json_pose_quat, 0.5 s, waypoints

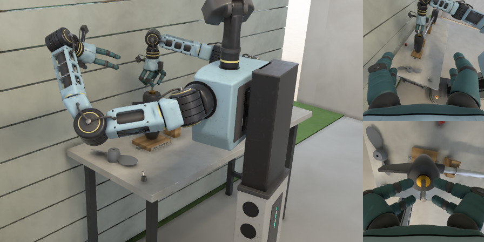R 551 -294 280, 0 0 -100, -2 -100 0, 30, tips 19 -23 109, 19 23 109, -19 23 109, -19 -23 109. L 500 111 488, 4 -87 -48, -98 -12 14, 112, tips 19 66 131, 19 -66 131, -19 -66 131, -19 66 131. Base. Camera -520 1290 905, 46 -80 -38, -86 -51 4
{"right": {"position": [0.551, -0.294, 0.280], "rotation": [0.000, 1.000, -0.012, 0.002], "gripper": 0.030, "thumb": [0.019, -0.023, 0.109], "index": [0.019, 0.023, 0.109], "middle": [-0.019, 0.023, 0.109], "ring": [-0.019, -0.023, 0.109]}, "left": {"position": [0.500, 0.111, 0.488], "rotation": [0.379, 0.667, -0.545, 0.337], "gripper": 0.112, "thumb": [0.019, 0.066, 0.131], "index": [0.019, -0.066, 0.131], "middle": [-0.019, -0.066, 0.131], "ring": [-0.019, 0.066, 0.131]}, "base": [0.000, 0.000, 0.000]}

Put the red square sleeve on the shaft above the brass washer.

{"right": {"position": [0.551, -0.293, 0.374], "rotation": [0.001, 1.000, -0.012, 0.001], "gripper": 0.031, "middle": [-0.019, 0.024, 0.108]}, "left": {"rotation": [0.379, 0.668, -0.545, 0.337]}}
